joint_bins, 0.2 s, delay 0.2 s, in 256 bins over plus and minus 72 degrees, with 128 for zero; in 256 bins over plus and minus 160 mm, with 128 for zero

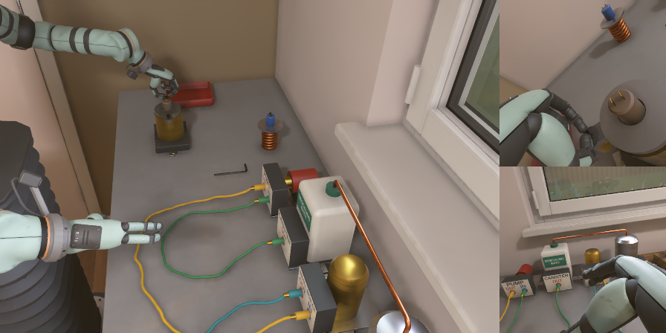R joints -13 39 1 138 50 -59 88, 382 -240 245, 36 70 -62, 89 -45 2, 81, tips 13 -10 103, 18 89 104, 3 90 105. L joints 10 55 -17 103 51 -71 62, 459 396 114, -1 0 -100, -98 -21 1, 0, tips 14 -31 89, 16 -48 92, 6 -38 53. Torso joints 309. Base. Camera 473 -740 751, 16 76 -63, 98 -20 1

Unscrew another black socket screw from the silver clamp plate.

128 128 128 128 128 128 128 255 128 128 128 128 128 128 128 128 128 133 112 134 123 123 99 157 0 127 133 131 127 122 132 128 128 128 128 128 128 128
